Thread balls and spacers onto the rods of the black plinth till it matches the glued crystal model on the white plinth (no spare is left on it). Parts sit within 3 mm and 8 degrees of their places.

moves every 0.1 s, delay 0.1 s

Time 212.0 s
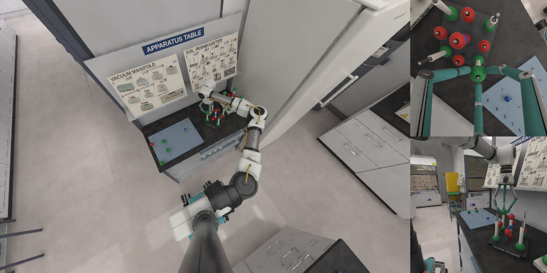C564 R500736421498600500435499424037t500474699i520512699m479512699e567656354

R468468481i506503500m495503500
R454480474499500499500
R445488469i501501500e472496508
R443491468e470494508
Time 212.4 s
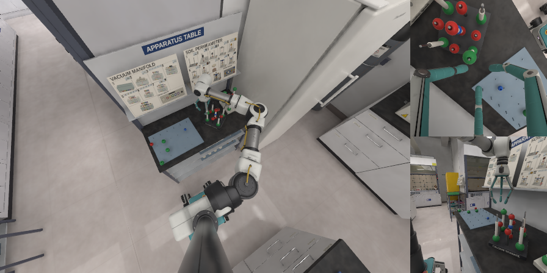C564 R488726414498600500435499424050t500469699i527515699m473516699e560653356

R444491467
R444492467
R444493467500500500500
R443493468
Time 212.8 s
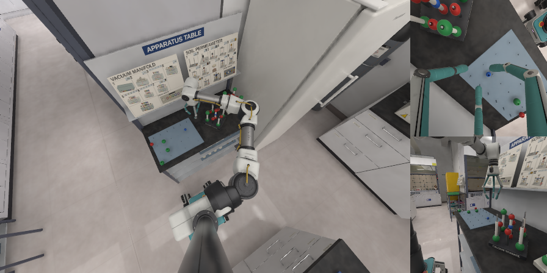C564 R471724404499600500435499424050t500469699i528516699m473516699e552652358

R443494467
R443495467
R444497467500500499500
R444501468e454497499
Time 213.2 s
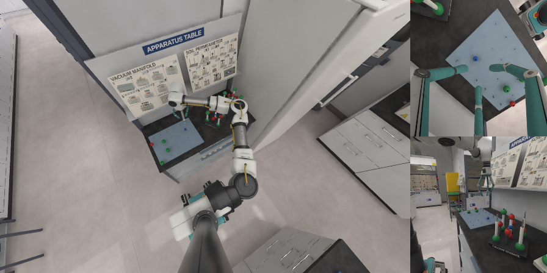C564 R451722393499600500435499424050t500469699i528516699m473516699e537652360

R446511469e455500497
R450522471
R457532474
R462535478
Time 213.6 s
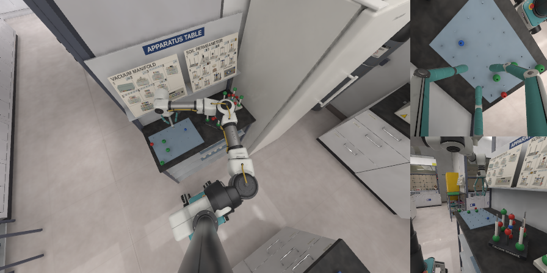C564 R433726383500600500435500424050t500469699i528516699m473516699e521652359

R467538481
R470539482
R472541483e473520491
R473542483e474522489
